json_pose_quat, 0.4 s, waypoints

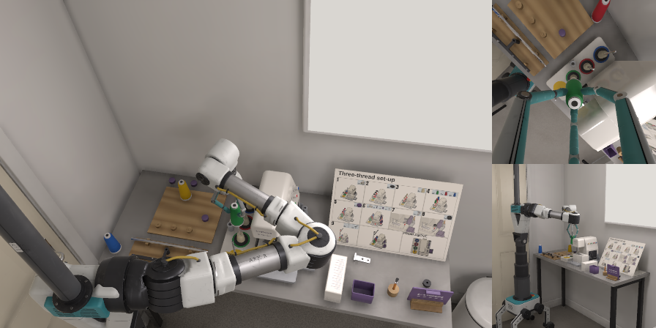R 428 -311 1006, 1 -1 -100, 17 -99 1, 29, tips 0 -20 199, 19 11 199, -18 11 199. Base. Camera -417 -512 2281, 63 11 -77, 6 -99 -9
{"arm": {"position": [0.428, -0.311, 1.006], "rotation": [0.007, 0.996, 0.085, 0.003], "gripper": 0.029, "thumb": [0.000, -0.020, 0.199], "index": [0.019, 0.011, 0.199], "middle": [-0.018, 0.011, 0.199]}, "base": [0.000, 0.000, 0.000]}

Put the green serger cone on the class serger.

{"arm": {"position": [0.427, -0.311, 0.949], "rotation": [0.011, 0.996, 0.085, -0.001], "gripper": 0.014, "thumb": [0.000, -0.012, 0.196], "index": [0.004, 0.004, 0.194], "middle": [-0.002, 0.003, 0.194]}}
